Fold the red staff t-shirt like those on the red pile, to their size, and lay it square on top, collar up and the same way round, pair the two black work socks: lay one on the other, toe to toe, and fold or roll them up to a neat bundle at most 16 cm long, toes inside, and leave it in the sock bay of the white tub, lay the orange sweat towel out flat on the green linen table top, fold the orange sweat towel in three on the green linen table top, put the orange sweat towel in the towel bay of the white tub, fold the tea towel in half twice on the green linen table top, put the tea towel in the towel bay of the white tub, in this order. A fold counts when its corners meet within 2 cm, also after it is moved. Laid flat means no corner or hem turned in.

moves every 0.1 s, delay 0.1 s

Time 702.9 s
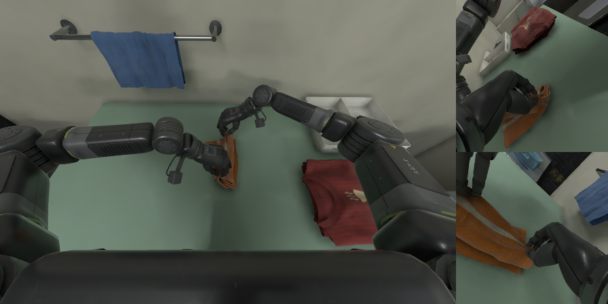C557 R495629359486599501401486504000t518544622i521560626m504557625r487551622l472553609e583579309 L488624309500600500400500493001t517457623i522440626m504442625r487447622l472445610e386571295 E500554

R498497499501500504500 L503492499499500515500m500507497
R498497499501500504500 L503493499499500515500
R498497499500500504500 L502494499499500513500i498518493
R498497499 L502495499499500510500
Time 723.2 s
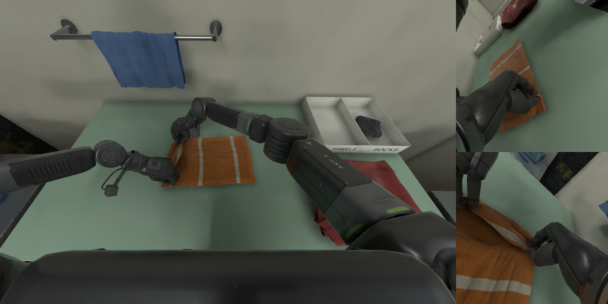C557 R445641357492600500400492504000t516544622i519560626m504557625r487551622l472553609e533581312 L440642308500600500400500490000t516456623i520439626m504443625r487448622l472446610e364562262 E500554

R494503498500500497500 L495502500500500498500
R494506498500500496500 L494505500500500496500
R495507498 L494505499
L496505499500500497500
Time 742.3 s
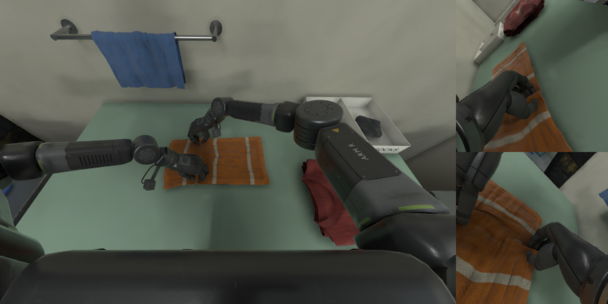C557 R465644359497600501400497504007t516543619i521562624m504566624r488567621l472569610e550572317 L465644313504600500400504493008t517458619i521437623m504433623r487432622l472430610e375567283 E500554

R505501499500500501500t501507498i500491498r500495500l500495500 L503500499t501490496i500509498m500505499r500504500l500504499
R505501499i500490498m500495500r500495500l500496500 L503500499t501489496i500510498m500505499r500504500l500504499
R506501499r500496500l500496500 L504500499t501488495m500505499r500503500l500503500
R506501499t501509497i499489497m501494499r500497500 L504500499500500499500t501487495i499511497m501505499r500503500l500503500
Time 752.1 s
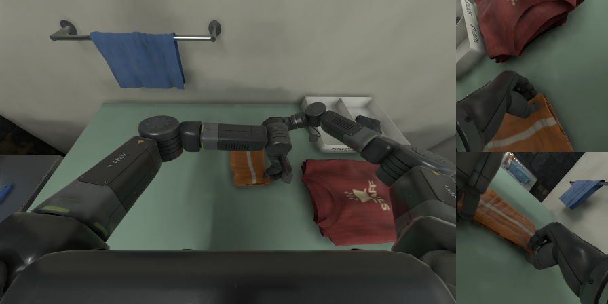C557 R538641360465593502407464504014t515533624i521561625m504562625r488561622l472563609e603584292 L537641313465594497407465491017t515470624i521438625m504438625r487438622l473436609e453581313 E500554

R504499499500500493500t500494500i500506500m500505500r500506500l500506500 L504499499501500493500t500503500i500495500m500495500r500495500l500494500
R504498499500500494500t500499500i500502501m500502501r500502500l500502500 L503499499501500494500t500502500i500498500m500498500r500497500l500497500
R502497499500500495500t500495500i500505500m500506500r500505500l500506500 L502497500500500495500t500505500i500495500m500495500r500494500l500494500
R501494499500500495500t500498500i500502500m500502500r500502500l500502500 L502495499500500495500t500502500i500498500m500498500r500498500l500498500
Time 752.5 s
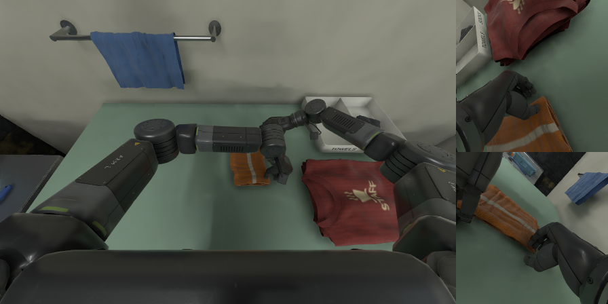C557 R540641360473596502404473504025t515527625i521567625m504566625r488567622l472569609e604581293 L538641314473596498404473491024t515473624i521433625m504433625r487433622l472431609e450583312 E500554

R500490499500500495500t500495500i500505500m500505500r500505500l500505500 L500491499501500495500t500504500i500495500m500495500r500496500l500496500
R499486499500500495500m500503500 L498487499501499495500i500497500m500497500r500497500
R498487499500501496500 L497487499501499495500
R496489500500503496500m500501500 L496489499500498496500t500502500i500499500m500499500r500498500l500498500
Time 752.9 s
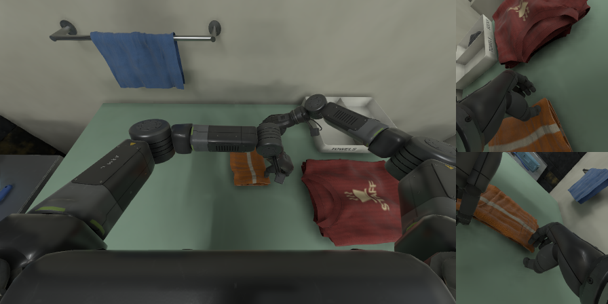C557 R540638359480598501402480504034t515522625i521572626m504572625r488572622l473574609e605578293 L539638314480598498402480490034t515477624i521428625m504428625r487428622l472426609e447583313 E500554

R494488501499506496500t500498500i500501500m500501500r500501500l500501500e503487502 L493489498500495496500t501502500i500499500m500499500
R492485502499508495500i500502500m500502500r500502500l500502500 L490486497501493495500t501503500i500498500m500498500r500498500l500498500
R491482503499509494500 L488483496501492494500
R490482503499510494500t501498500i500502500m500502500r500502500l500502500 L487482496501492494500t500502500i500498500m500498500r500498500l500498500
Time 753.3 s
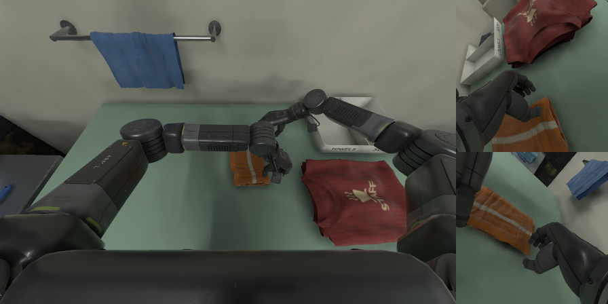C557 R539633360486599502402486512038t514521625i521573626m504573625r488574622l472576609e606574294 L537633313487599498402486483038t515480624i521427625m504427625r487426622l472424609e442583313 E500554

R490482503499510494500 L487482496501491494500
R491483503499510494500 L489483496502491494500
R493486502500507495500t500499500 L492487497501493495500
R495491501500505496500 L494491497
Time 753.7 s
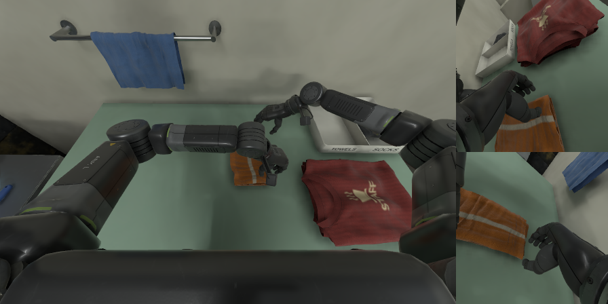C557 R536627362494600502403494525041t515519624i521575626m504575625r488575622l472577609e607568296 L533627312495600499404495472040t515481624i521425625m504425625r487425622l472423609e434584313 E500554

R497495500 L496495498500498499500
hold
hold
hold
hold
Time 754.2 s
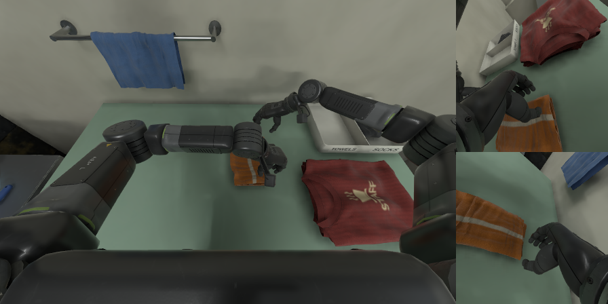C557 R535626362497600502404496528041t515519625i521575626m504575625r488575622l472577609e606565297 L532626312497600499405496469041t515481624i521425625m504425625r487424622l472423609e432584312 E500554

hold
R499499498
hold
hold
R499499499
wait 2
R496499498t500501500 L497500499r500501500
R493500497500499500500t500503500i500497500m500497500r500497500l500498500 L494501499500501499500t500498500i500503500m500503500r500503500l500503500
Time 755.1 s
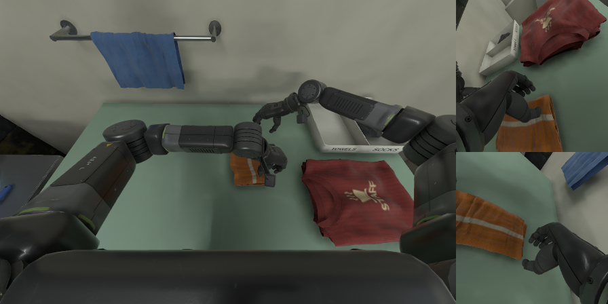C557 R535626362497600502404496528041t515519625i521575626m504575625r488575622l472577609e606565297 L532626312497600499405496469041t515481624i521425625m504425625r487424622l472423609e432584312 E500554

R487502496500498500500t500505499i500496499m500499499 L489503499501502498500t500495500m500501500
R482504494500497500500t500502500i500497500m500498500r500498500l500499500 L485505499501503498500t500498500m500502500
R478506493500496500500t500503500i500498500r500497500l500496500 L481507499501503498500t500497500i500502500r500503500l500503500
R477506492500496501500t501510498i500494499m500497500r500495500l500494500e490502508 L479507498500503498500t501489498i500507499m500504499r500505500l500505500
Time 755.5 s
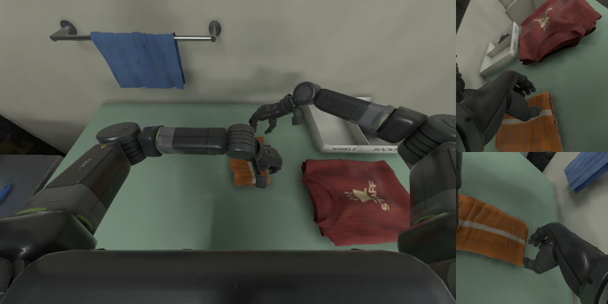C557 R531627361496600501403496526035t515522624i521571625m504573625r488573622l472576609e605566298 L529627312498600500404498472035t515478624i521428625m504427625r487427622l472425609e428585311 E500554

R476506492500496501500t500503500i500496500m500496500l500497500 L479507498500503497500t500496500i500505500m500505500
R475506492501496501500t499503500i500496500m500495500r500495500l500495500 L479507498501503497500t499497500i500505500r500505500l500505500
R475507492501496500500t499500501i500497500m500496500r500496500 L479508498501504497500t499499501m500504501r500504500e475500492
R475507492500496500500t500502500i500496500m500495500r500495500l500495500 L479508498501504497500i500505500m500505500r500505500l500505500
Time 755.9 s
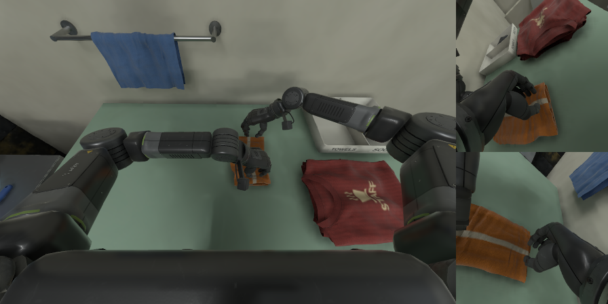C557 R521631358495600502402495520025t515527624i521566625m504568625r488567622l472569610e601567301 L520630311502600501403502476024t515472624i521434625m504432625r487434622l472432609e418587308 E500554

R476506492500496500500t500503500i500496500m500495500r500496500l500496500 L479507499500503497500t500497500m500505500
R476507492500496500500t500504500i500496500m500495500r500495500l500495500 L479507498500503498500t500495499i500503499m500502499r500505500l500505500
R477506492500496501500i500496500m500495500r500497500 L480507499500503498500t501486496i499507498m500504499
R479505493500496501500t500503500i500497500m500496500r500497500l500497500 L482506499501503498500t500497500i500503500m500504500l500503500
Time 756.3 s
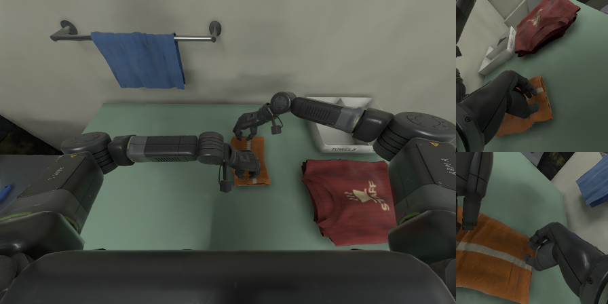C557 R512634355495600501401495514016t515531624i521561625m504562625r488561622l472563610e596570304 L513634311506600501402506481014t515467624i521439625m504437625r487439622l472437609e409587305 E500554

R485503495t500504500r500499500 L487505499501502498500i500500501m500501500
R490503497t500505499i500497500 L492504498t500498500i500501500m500501500
R496508498500499500500t501512496i499493498m500497499 L496508499t500502501i500500501m500502500
R499513499t500501500i500499500m500499500e496505501 L499513499t500496499i500502499m500502500
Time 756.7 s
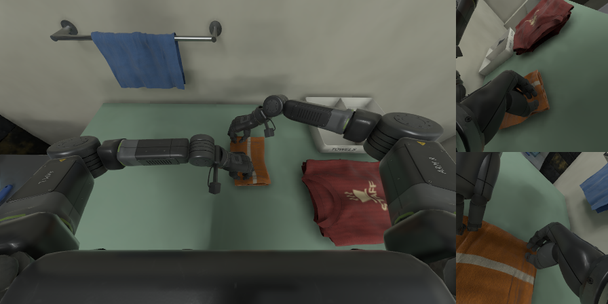C557 R507635354494600501401494512007t515536624i521558625m504559625r488559622l472561610e593572306 L508636311508600502402508483006t515463623i521442625m504440625r487441622l472439609e403587302 E500554

R500516499t500504499i500498499m500498499 L500516499t501489496i500507498m500504499
R500514499t499495502i500504501m500501500 L500514499t500502500i500499500m500500501
R499510498i500503501m500501501 L500510499t500506502m500499501
R499506499 L500506499t499508503
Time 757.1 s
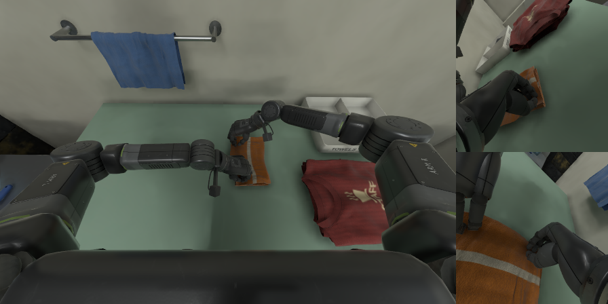C557 R507641353494600501401494511003t515539623i521556625m504557624r488559622l472561610e591574306 L508642311508600502402508483001t516459622i521444624m504443625r487441622l472439609e403589300 E500554

R500503501t500496502 L499504499t499507502
R500502502m500502501 L499504499t499507502i500497501
R501502504t500496501i500503501m500503501 Lt499508502
R501502506t499495501 Lt499509503m500498501
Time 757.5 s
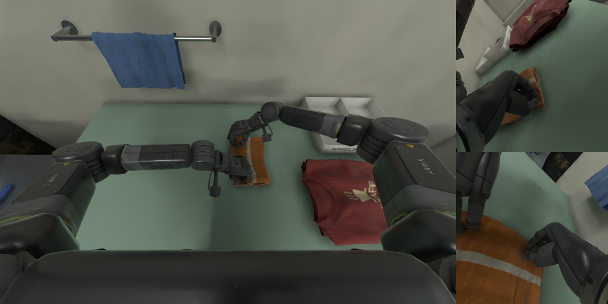C557 R506642354494600501401494511004t516538624i521557625m504557625r488559622l472561610e590575306 L509642311508600502402508483002t515460623i521443625m504443625r487441622l472439609e403590300 E500554

R501501507i501503501m500503501 Lt499510503i501497501
R501501508t498494501m500503501 Lt499511503i501496501
R501501508t497494501m499503501 Lt499512503m500497501
R501502508t496494501i500503500m499503501 Lt499513503i500497501
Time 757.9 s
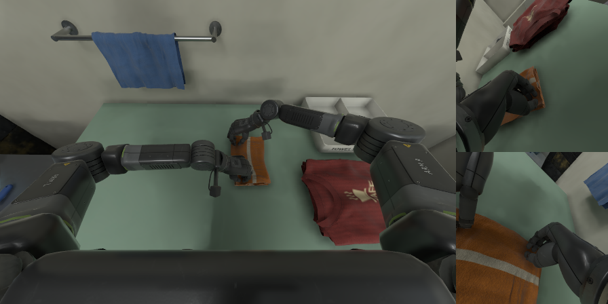C557 R507642357494600501401494511007t518536624i522558625m504558625r488559622l472561610e589576307 L509642311508600502402508483003t515461623i521442625m504443625r487441622l472439609e403590300 E500554

R501502508t495495501 Lt500513503m500497501
R501502507m500502501 Lt500514503m500497501
Rt494495501 Lt500514503i500496502
Lt501515503
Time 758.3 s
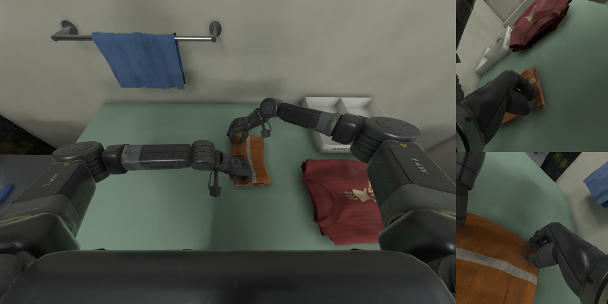C557 R506642359494600501401494511010t517535625i521560625m504559625r488559622l472561610e588576308 L509642311508600502402508483005t514462624i521442625m504441625r487441622l472439609e403590301 E500554

Rt493496500 Lt501515503
Ri499500501m500501501 Lt501516503
Lt501516503i500497500
Rt497500500r500497500l500498500 Lt501517503
Rt499506498i500497498m500498499r500495500l500495500
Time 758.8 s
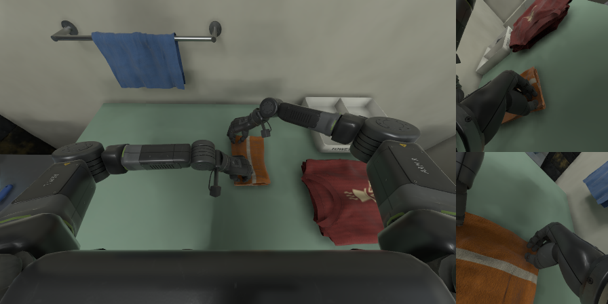C557 R506642359494600501401494511010t516534624i521560626m504559626r488559622l472561610e587576308 L509642311508600502402509483007t514463624i521442626m504441625r487441622l472439609e403590300 E500554

Rt500508498i500496498r500495500
Rt500506499i500497499 Lt502515502m500499500
Rt500506499m500499500
R501501500t499506498i500497499 Lt503515502i501498500
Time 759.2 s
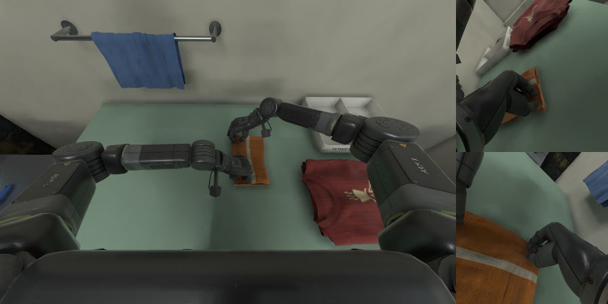C557 R506642359494600501401494511005t517538624i521558625m504558625r488554622l472556610e587576308 L509642311508600502402509483009t514466624i521441626m504441625r487441622l472439609e403590300 E500554

Rt499504499i500498499m500499500r500499500l500499500
Rt499502500 Lt502506501i501500500r500503500l500502500
Rt499499500i500499500 Lt502495499i499503499m500501500r500506500l500505500
R501498500t499499500r500499500 L497501498t502489497i499506498m500502499
R501494500i500500501 L498497498499500500500t503485496i499509498m500503499
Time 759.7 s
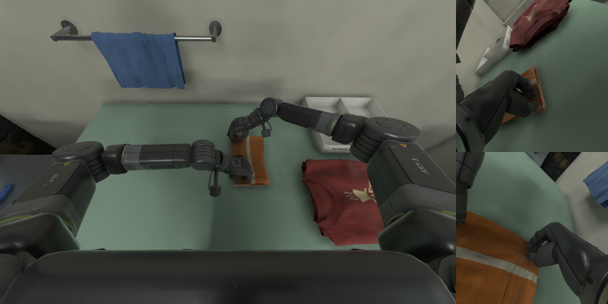C557 R507642359494600501401494511003t516539624i521557625m504557625r488554622l472555610e588576307 L509642311508600502402508483008t514464624i521442625m504441625r487445622l472442609e403590300 E500554

R501488500t499499500 L499490499t502489496i500507498
R501482500500501500500 L500484499t501494498i500503499
R501480500500505500500t499498501i500501500m500501501r500501500l500501500e507484501 L500481499500497501500t501500500i500501499m500499500r500498500l500498500
R502480500500509499500t500497501i500502500m500503501r500505500l500505500e508481501 L500481499500494502500t500507502i500496501m500497501r500494500l500495500
